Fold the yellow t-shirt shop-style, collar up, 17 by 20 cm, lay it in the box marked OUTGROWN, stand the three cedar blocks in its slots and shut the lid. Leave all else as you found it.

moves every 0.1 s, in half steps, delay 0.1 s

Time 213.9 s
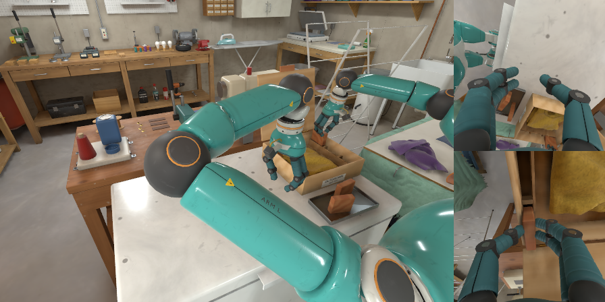C532 R601619476490598515408496460014t500484645i512515647m488516646e666569423 L534598370500600500433500575034t500526646i512475646m488475647e481549319

R500510500
R500512500
R501512501
R501510501
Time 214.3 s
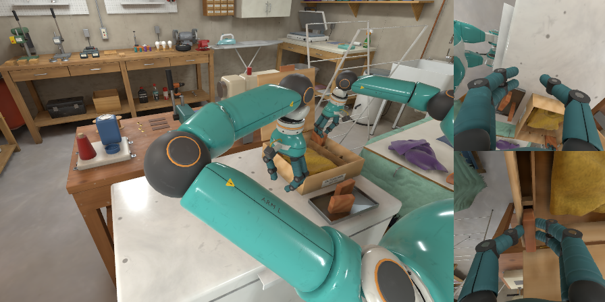C532 R601620476489598515408496460014t500484645i512515647m488515646e666569423 L534598370500600500433500575034t500526646i512475646m488475647e481549319

R500510503
Rt500520491i500481492m500482493
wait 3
R500506503
R500502503499500499500
R500498503497500497500
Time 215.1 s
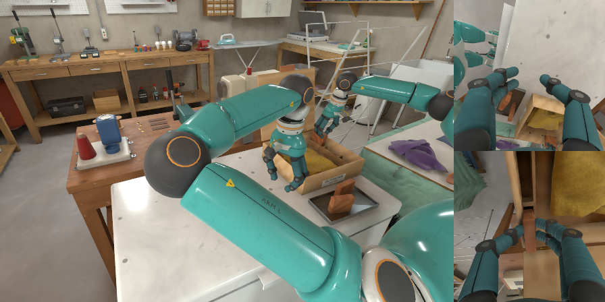C532 R601620476489598515408496460014t500484645i512515647m488515646e667569423 L534598370500600501433500575034t500526646i512475646m488475647e481550319

R499496501
R500494500497500497500
R501494499497502497500
R500498500497502497500
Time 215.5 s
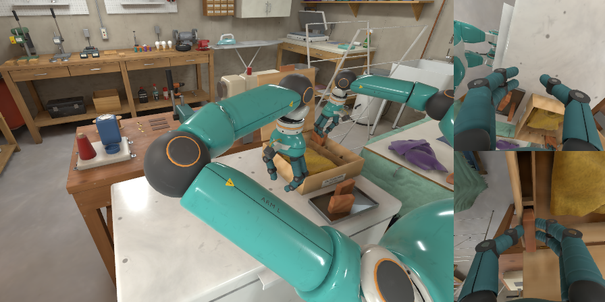C532 R601619476491599513408497460014t500484645i512515647m488515646e665569423 L534598370500600500433500575034t500526646i512475646m488475647e481550319

R500500500497500497500
R500500500496500499500
R500500500496500499500
R500500500496500499500
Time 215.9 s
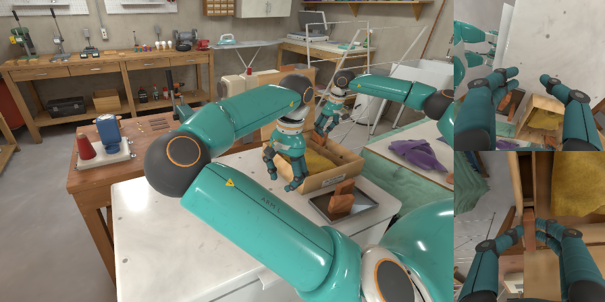C532 R601619476492599511408497461014t500484645i512515647m488515646e663569423 L534598370500600500433500575034t500526646i512475646m488475647e481549319

hold
R499500501497500497500
R499500501497500497500
R500500500496500499500
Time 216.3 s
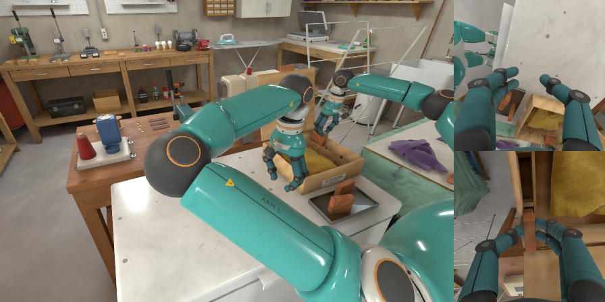C532 R601619476494599509408497461014t500484645i512515647m488515646e662569423 L534598370500600500433500575034t500526646i512475646m488475647e481549319

R500500500496500499500
R500502500496500499500
R499504501496500499500
R500506500
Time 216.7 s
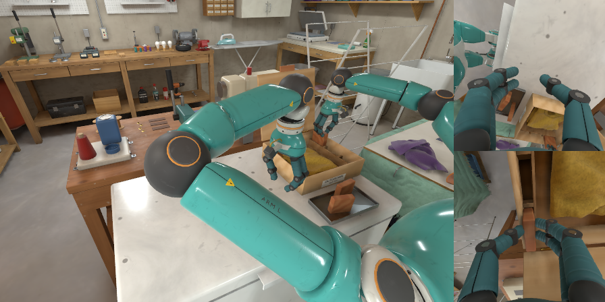C532 R601619476495600506408497461014t500484645i512515647m488515646e660569424 L534598370500600500433500575034t500526646i512475646m488475647e481549319

R500508500499500499500
R500508500
R500506500
hold
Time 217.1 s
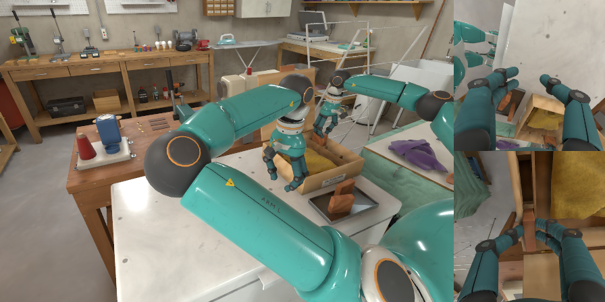C532 R601621476496600504408497461014t500484645i512515647m488515646e659570424 L534598370500600500433500575034t500526646i512475646m488475647e481549319

R500502500
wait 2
R500500500t500511496i500490497m500491497
R500498500t500501500i500499500m500499500
Rt500498500i500501500m500501500
Rt500497500i500502500m500502500
Rt500497499i500503499m500504499
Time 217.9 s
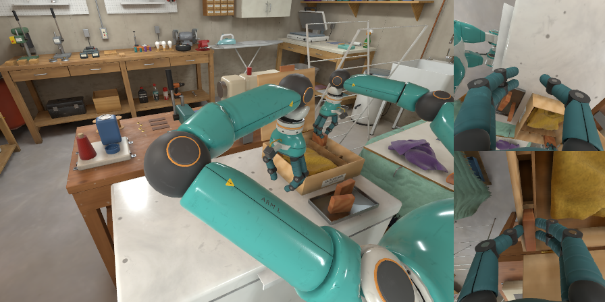C532 R601621476496600504408498461018t500482646i512516647m488517647e659570424 L534598370500600500433500575034t500526646i512475646m488475647e481550319

Rt500493500i500508500m500508500
R500496500m500507500
R500492500
R500486497i500502500
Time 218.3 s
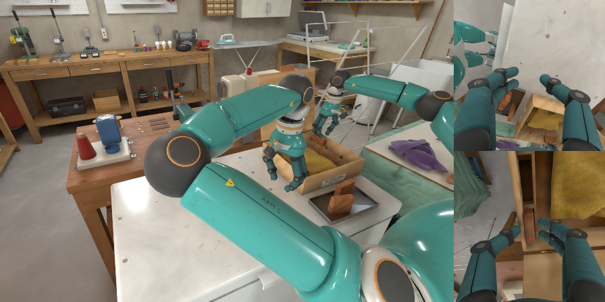C532 R601620476496600504408498461030t500476645i512523647m488523647e659570424 L534598370500600500433500575034t500526646i512475646m488475647e481549319

R500482497
R500478497
R500480497
R501484499
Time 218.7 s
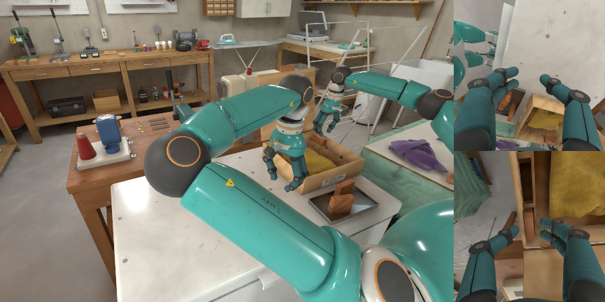C532 R601617476495600504408497461034t500474646i512525647m488525647e658569423 L534598370500600500433500575034t500526646i512475646m488475647e481549319

R503490500499500499500
R501494499
hold
R500500500
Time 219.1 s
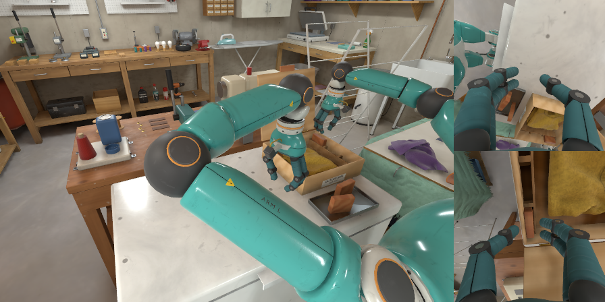C532 R601614475496600504408498461034t500474646i512525647m488525647e658568423 L534598370500600500433500575034t500526646i512475646m488475647e481549319

hold
hold
R500500497500498500500
R501500493500496500500
R501498487500492500500
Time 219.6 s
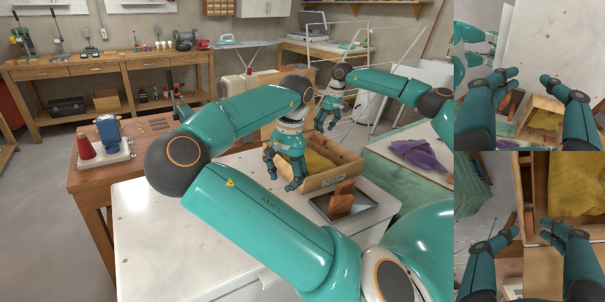C532 R601614475496600504408498460034t500474646i512525647m488525647e658567423 L534598370500600500433500575034t500526646i512475646m488475647e481549319

R500496480500490500500
R500492475499486499500
R501490467499480499500
R499490460497476497500
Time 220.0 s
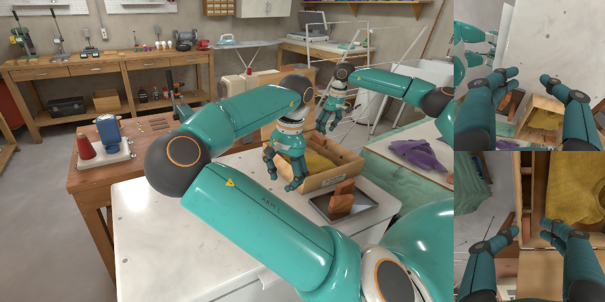C532 R601613470496600503412498452034t500474646i512525647m488525647e661567423 L534598370500600500433500575034t500526646i512475646m488475647e481549319

R499490455497474497500
R498490448497470497500
R498490445499466496500
R499492446499466496500
